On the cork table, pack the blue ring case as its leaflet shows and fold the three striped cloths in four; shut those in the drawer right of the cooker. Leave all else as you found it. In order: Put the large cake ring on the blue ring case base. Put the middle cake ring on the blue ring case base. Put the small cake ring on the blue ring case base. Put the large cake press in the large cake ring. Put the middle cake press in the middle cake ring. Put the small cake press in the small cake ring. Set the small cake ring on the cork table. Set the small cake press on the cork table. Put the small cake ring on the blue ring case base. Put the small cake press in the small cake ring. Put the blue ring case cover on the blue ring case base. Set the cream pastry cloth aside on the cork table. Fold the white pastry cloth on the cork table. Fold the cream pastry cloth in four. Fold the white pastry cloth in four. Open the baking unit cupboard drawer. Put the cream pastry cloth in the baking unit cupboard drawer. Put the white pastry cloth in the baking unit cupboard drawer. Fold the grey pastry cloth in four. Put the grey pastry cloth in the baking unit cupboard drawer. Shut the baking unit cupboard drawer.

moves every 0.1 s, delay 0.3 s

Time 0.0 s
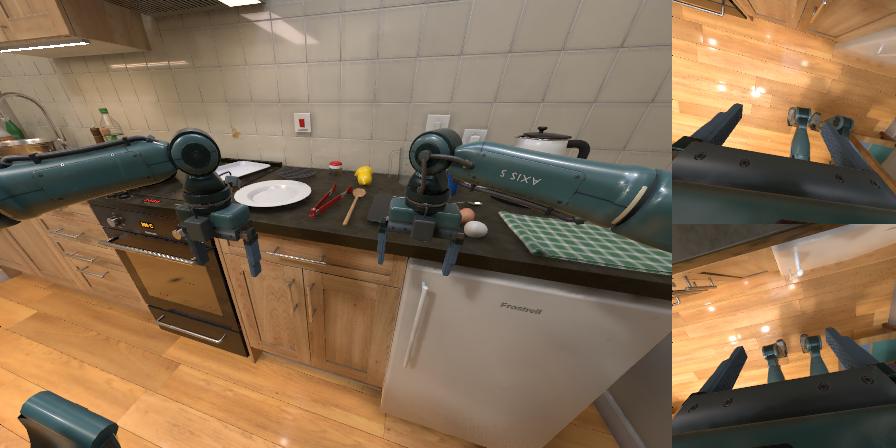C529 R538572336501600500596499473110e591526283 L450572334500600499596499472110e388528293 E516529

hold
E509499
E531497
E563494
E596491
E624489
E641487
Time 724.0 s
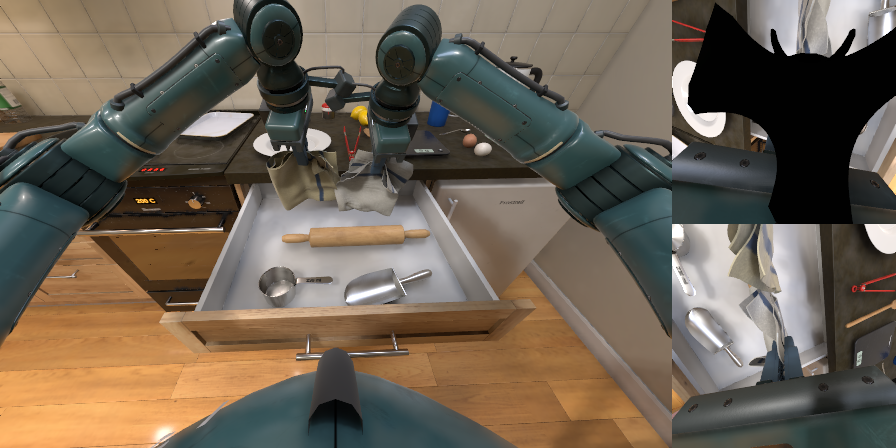C542 R520555354498592540494460591004e586537305 L486551354505592540488540409004e422535307 E500541

hold
hold
hold
hold
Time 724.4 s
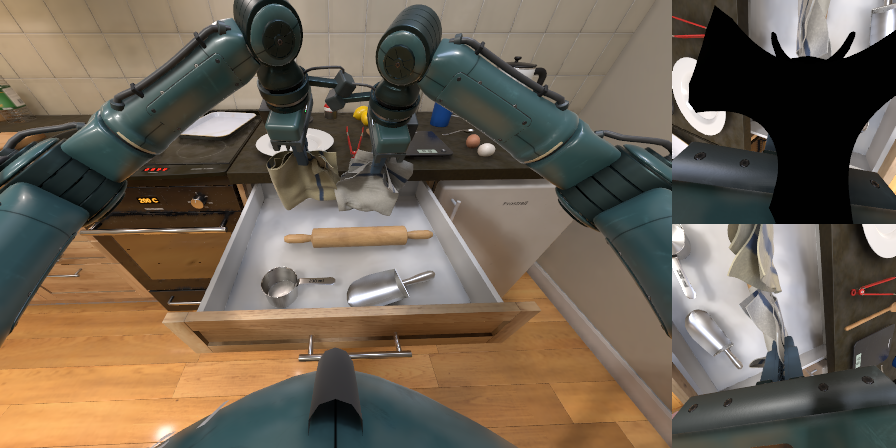C542 R520555354498592540494460591004e585537306 L486551354505592540488540409004e421535307 E500541

hold
hold
hold
hold
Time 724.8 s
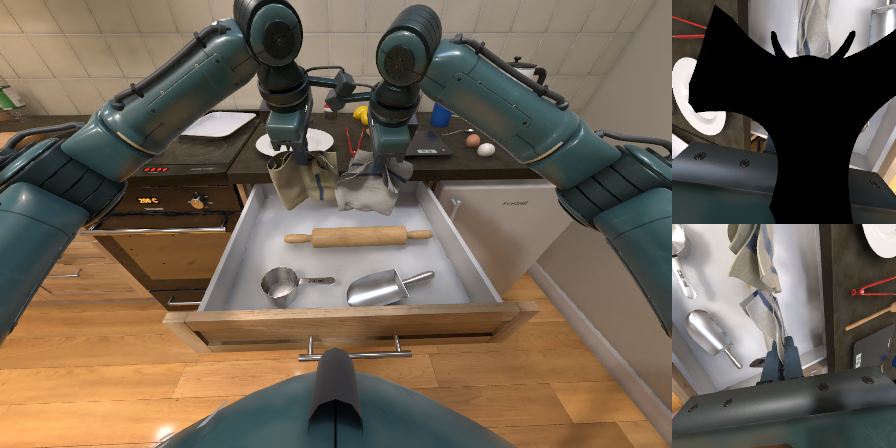C542 R520555354498592540494460591004e585537306 L486551354505591540488540409004e421535307 E500541

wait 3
R498502508502499500500e501496500 L498503507502499500500e496496498
R496505515504499500500e501492499 L496505515504498500500e492494497
R496506519504499500500e499495500 L495506518504498499500e495496498
R496506519504498501500 L495506518504498499500
R495505519505498501500 L495506517504498500500
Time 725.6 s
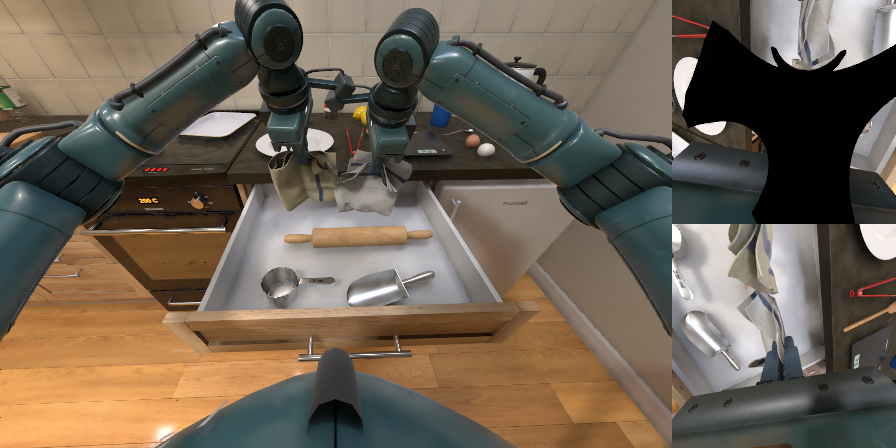C542 R519556357498590543494457590004e585535306 L485552357504590543489543410004e420534307 E500541

R495505519505499501500 L495506517505498500500
R495505519504499500500 L495506518505498499500
R496506519504498500500 L495507518504498499500
R496506518505498500500 L495507517504498499500
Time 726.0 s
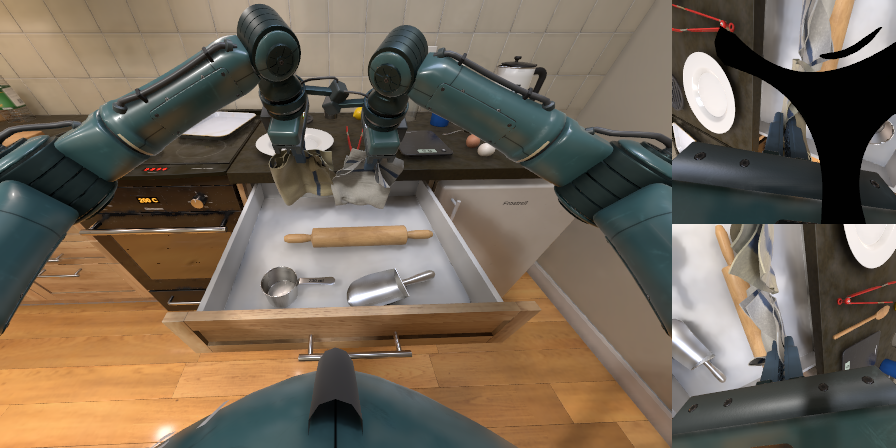C542 R518558364496588547492452588004e584535306 L484554363504588547491547412004e419534306 E500541

R496506517505499501500 L495507517505498500500
R496507517505499501500 L495508517505499500500
R496508517505499500500 L495508516505500499500
R496509517505500500500 L496509516506500499500e497511500
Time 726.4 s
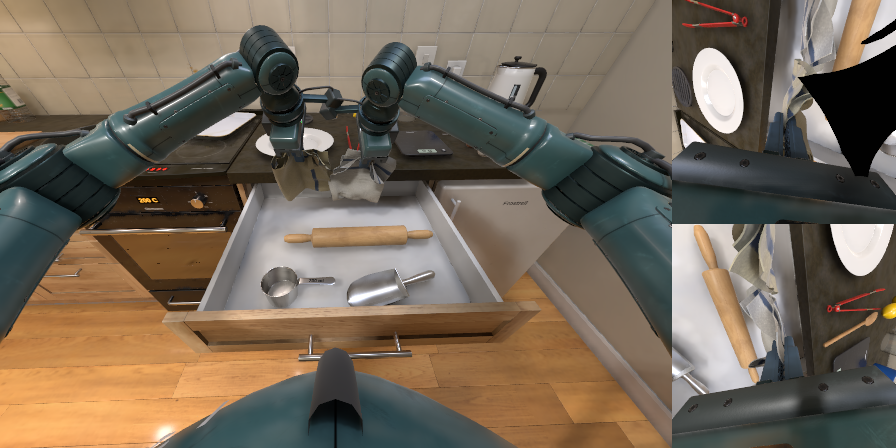C542 R516561372495585553491447584004e582537307 L482557371504585553494553415004e418536306 E500541

R496509517506500501500e497504502 L496510516506499500500e499512500
R496509516506500501500e495510501 L496510516505500500500e501507501
R497509516506500501500 L496509515505500500500e498506499
R496509516505500501500 L495509516506500499500e498509499
